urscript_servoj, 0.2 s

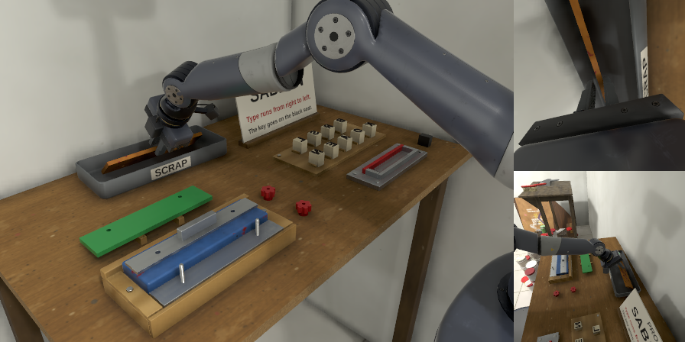R joints -11 71 36 -15 35 -68, 840 116 50, 64 -3 -77, -77 2 -64, 18. Torso joints 488. Base. Camera 44 571 455, 64 -61 -47, -69 -72 -1
servoj([-0.1886, 1.2419, 0.6250, -0.2605, 0.6059, -1.1844])
rq_move(214)
set_torso([0.488])
set_base([0.000, 0.000, 0.0000])

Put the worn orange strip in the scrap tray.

servoj([-0.1903, 1.2384, 0.6465, -0.2695, 0.5894, -1.1734])
rq_move(206)
set_base([0.000, 0.000, 0.0001])
